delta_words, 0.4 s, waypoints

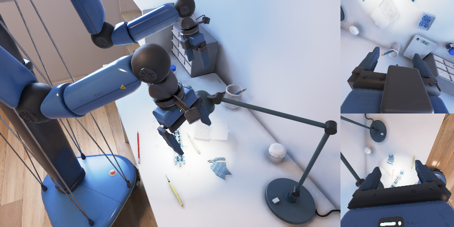R 52 461 379, 40 92 -3, -68 28 -67, 94. L 113 543 832, 29 96 -6, -51 21 84, 94. Camera 1591, 0 71 70, 100 0 0

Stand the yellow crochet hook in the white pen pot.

R left 1 down 32 L down 31
